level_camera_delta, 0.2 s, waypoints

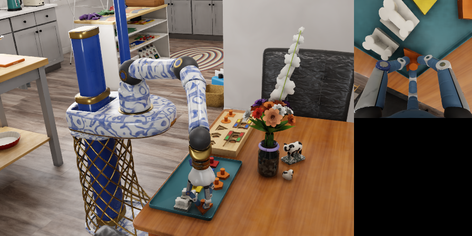R 42 837 1149, 1 100 1, 98 -1 -19, 20, tips 0 -17 147, 17 10 146, -15 8 147. Base. Camera 1604, -2 41 91, 100 6 0

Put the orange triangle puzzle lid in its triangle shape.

R500500500500500500494t500502500i497499500m504499500 B500500500
